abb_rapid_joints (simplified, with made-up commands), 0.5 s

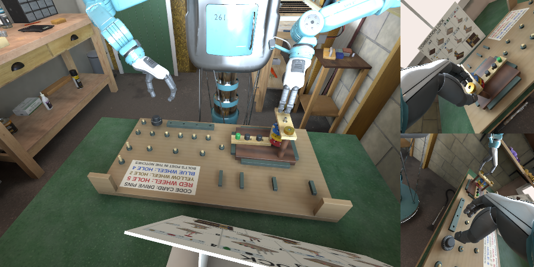R joints 71 62 -79 104 103 -55 -48, 436 -222 940, 0 0 -100, 18 98 0, 52, tips 15 13 124, 24 80 125, 7 80 125. L joints 95 51 -110 121 41 -61 79, 474 185 949, 0 0 -100, -99 15 0, 30, tips 15 -24 124, 24 -69 125, 7 -69 125. Torso joints 344. Base. Camera 1029 8 1306, -74 -12 -66, -14 99 -3
T_ROB_R: MoveAbsJ [70.8,61.7,-78.7,104.2,102.9,-54.6,-47.8], v10, fine, tool0;
T_ROB_R: g_MoveTo 52.2;
T_ROB_R: Set_thumb [15.1,13.0,124.5];
T_ROB_R: Set_index [23.9,80.1,125.1];
T_ROB_R: Set_middle [6.5,80.3,125.4];
T_ROB_L: MoveAbsJ [95.1,51.0,-109.7,121.4,40.9,-61.0,79.0], v10, fine, tool0;
T_ROB_L: g_MoveTo 30.1;
T_ROB_L: Set_thumb [15.4,-24.0,124.4];
T_ROB_L: Set_index [24.1,-69.3,125.2];
T_ROB_L: Set_middle [6.6,-69.0,125.2];
Set_torso [343.5];
Set_base [0.0,0.0,0.0];

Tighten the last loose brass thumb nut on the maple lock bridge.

T_ROB_R: MoveAbsJ [70.8,61.6,-78.7,104.1,102.9,-54.5,-47.9], v10, fine, tool0;
T_ROB_R: g_MoveTo 52.3;
T_ROB_R: Set_thumb [15.3,12.1,124.4];
T_ROB_R: Set_index [23.9,80.3,125.1];
T_ROB_L: MoveAbsJ [89.9,30.9,-102.2,109.5,53.2,-103.3,132.9], v200, fine, tool0;
T_ROB_L: g_MoveTo 29.7;
T_ROB_L: Set_thumb [15.6,-23.8,124.4];
T_ROB_L: Set_index [24.1,-68.9,125.2];
T_ROB_L: Set_middle [6.6,-68.8,125.1];
Set_base [0.2,0.0,0.0];
